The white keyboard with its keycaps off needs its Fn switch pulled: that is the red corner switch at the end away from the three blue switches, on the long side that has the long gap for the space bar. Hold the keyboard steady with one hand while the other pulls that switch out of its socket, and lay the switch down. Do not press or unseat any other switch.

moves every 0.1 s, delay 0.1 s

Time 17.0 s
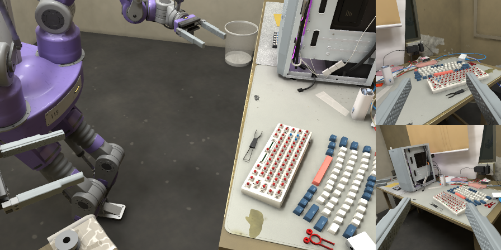C540 R453601353584507554550527418080e391541401 L522620494565507425425500434080e433537532

hold
R507503503499501501500 L502502494501500501500
R517508507498503502500 L506505485502500502488
R529514512496504504500 L510508475504500503500
R538519517495506506489 L514511467505499504478
R543521519494507507500 L515513462505499504500
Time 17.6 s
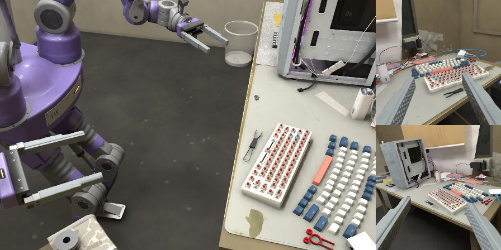C540 R462606357586513550546525415073e393540404 L525622486565513425425500434061e433537530

R545522519493507507489 L515514461505500505489
R545523519493507507500 L515514461506500505500
R544523519494507507489 L515514461506499505488
R543523519494507507500 L515515461506499505500
R543523519494507507489 L515515462506500504489
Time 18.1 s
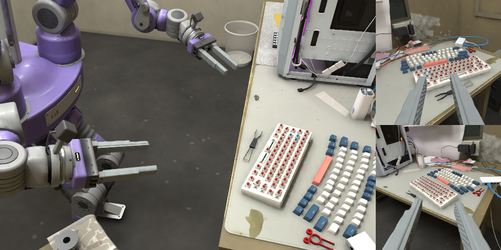C540 R486618368589529537532520407047e398537413 L534630465564526428425500433034e435538522

R544524518493508507500 L515515462506500504500
R544524518493508507489 L515515462506499505489
R543524518494507507500 L515516462505499505500
R542525518494507507489 L515516462505500505488
R542526518494507507500 L515517462506500505500
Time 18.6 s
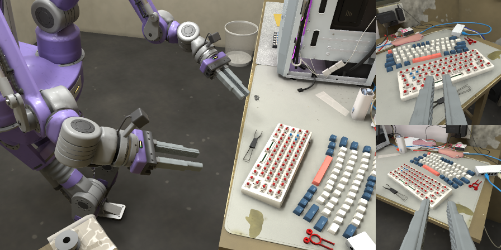C540 R510631378588543521518512402018e405538419 L542639444562539432426501433005e440543514

R542527518493507507500 L514518463506499505500
R541528517493508507500 L514519463506499504500
R539529517494508506500 L514520464506500504500
R535528515494506506500 L513520468505500504500
R530526513495505506500 L511518473504499504500
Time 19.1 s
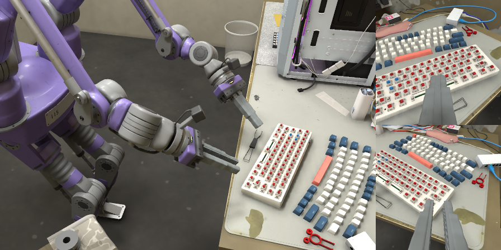C540 R532646387583555504504502400013e417543422 L550649424559551437426502433000e447552504

R523521510496505504500 L507515479503499503500
R515517507497504503500 L505513485503500502500
R508511504 L503508491
L501503497501500501500
hold
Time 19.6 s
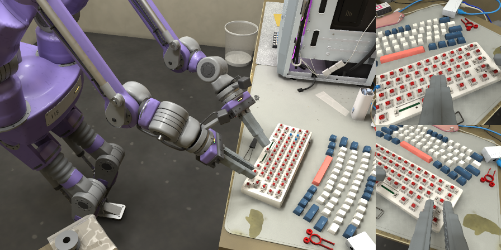C540 R541655391580560496498496400013e426550424 L554655415557557440426502432000e451560497

hold
R500501500 L500501500
R499505500 L500510501
R498510501 L500518501
R499512501500501500500 L500520501
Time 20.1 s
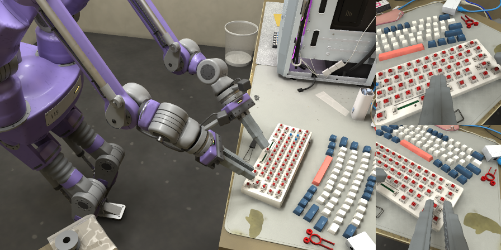C540 R540657391580560496498496400013e427550423 L553658416556557440426502432000e452561497

R500511500 L500518500
R500509500 L501514500
R500509500 L501510499
R501508500 L501507499
R501507499 L501506499
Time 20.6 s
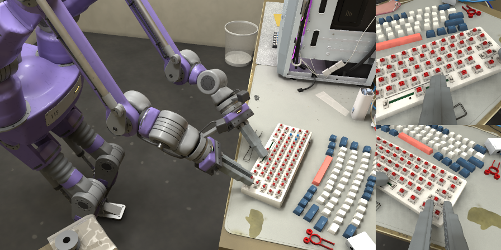C540 R540662392580560495497496400013e430553422 L554666416557557440426502432000e455566495

R501505499 L502509498
R501504499 L502511498
R501503500 L502512498501501501500
hold
hold
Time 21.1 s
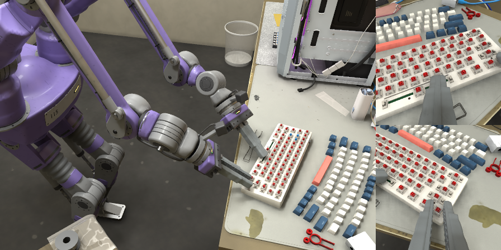C540 R540664392580560495497496400013e431555422 L554666415557555439426502432000e455567495

hold
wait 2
R504502498
R504503498
hold
hold
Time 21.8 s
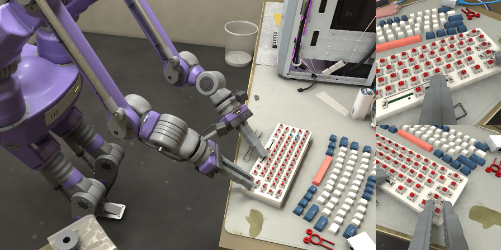C540 R541664391580560495497496400013e431555421 L554666415558554439426502432000e455567495

R502501499500500500487
hold
hold
hold
hold
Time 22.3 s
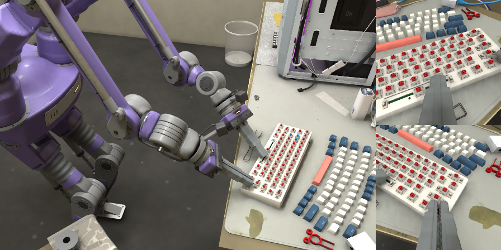C540 R541664391580560495497496400003e431555421 L554666415558554439426502432000e455567495

R502502498
R502501497
R501500496
R501499495
R501498495
R501497495
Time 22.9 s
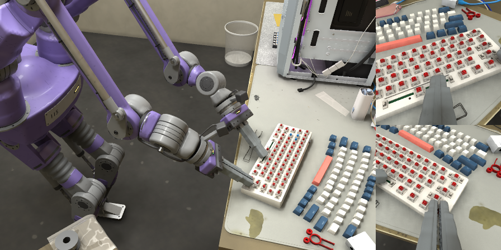C540 R541664391580560496498497400003e431555421 L554666415558554439426502432000e455567495

R501495497
R501494498
R501494500
R502494501
R502493500
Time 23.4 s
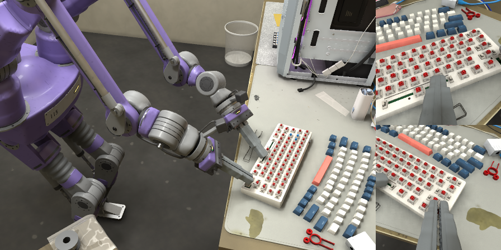C540 R540661391580560495497496400003e430554422 L554666415558554439426502432000e456567495

R501492500
R501494500
R502498499
R502501499
hold
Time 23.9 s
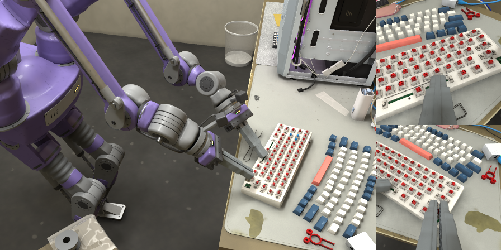C540 R540657392580560495497496400003e428551423 L554666415558554439426502432000e456567495

hold
R501501494501500501500
R499499486502500502500
R497502478502500504500
R496508473502500504500
R497515476502500504500
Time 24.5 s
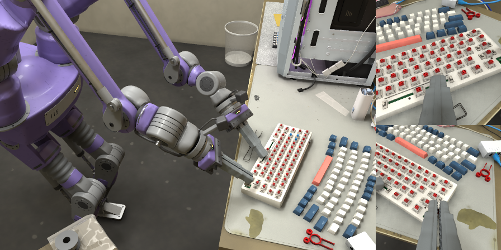C540 R539657386578562496497498400003e427551421 L554666415558554439426502433000e456567495

R498520484501500504500
R499520491
R501518496
R502513498
R502509499
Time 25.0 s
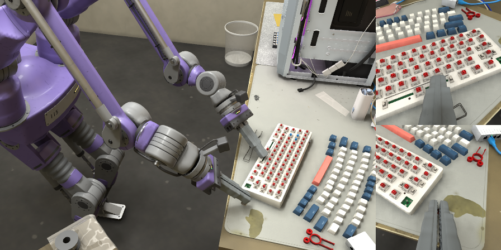C540 R537665379575566497497499400003e430556416 L554666415558554439426502433000e455567495

hold
hold
R502503499
hold
R502503499501500501510
hold
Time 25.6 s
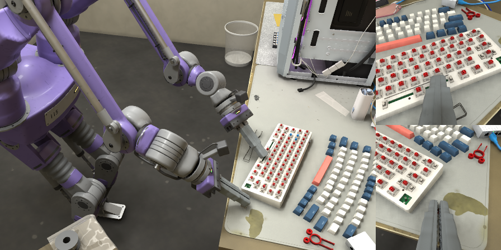C540 R537667379575566497497499400003e431557416 L554666415558554439426502432000e456567495

hold
hold
hold
R502498499 L502507498
R501492500 L502500499
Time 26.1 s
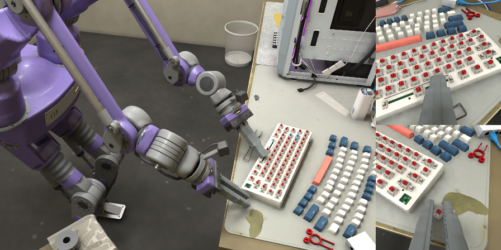C540 R537667379575566497497500400013e431557416 L554666415557555439426502433000e456567495

R498483501 L500488500
R494474502500500500537 L496474503501500501540
R487469505 L489465507501500500540
R482469508 L484463511500500500540
R479474509 L481468513500500500540
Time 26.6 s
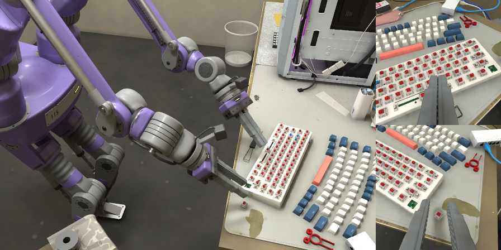C540 R534655380575566498497500400032e424550419 L551654417556557440426503433007e451560498

R479481509 L481476515500500500535
R481487507 L483484512
R486492506 L487490509
R492496504 L492495505
hold
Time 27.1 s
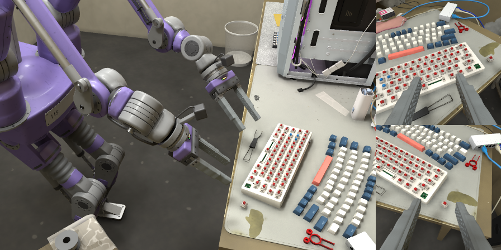C540 R524646384575566497497500400050e414540425 L542644423556557440426502433050e442547504

L500500501
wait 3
R499500500
R498500501
hold
R499500500
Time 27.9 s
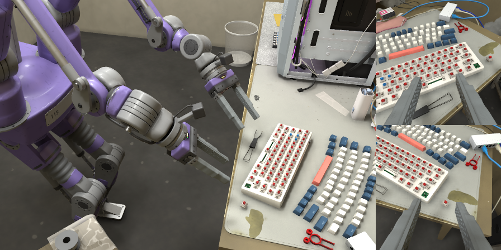C540 R524646385575566498497500400050e413540425 L542643424556557440426502433050e441547505

hold
R500500500
hold
hold
hold
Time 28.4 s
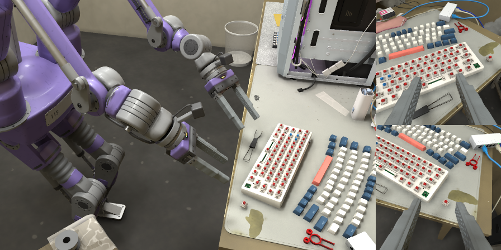C540 R523646385575566498497500400050e413540425 L542644424556557440426502433050e441547505

hold
hold
hold
hold
hold
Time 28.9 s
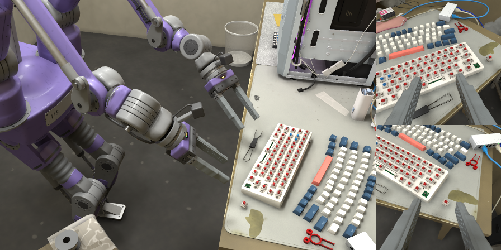C540 R523646385575566498497500400050e413540425 L542644424556557440426502433050e441547505

done
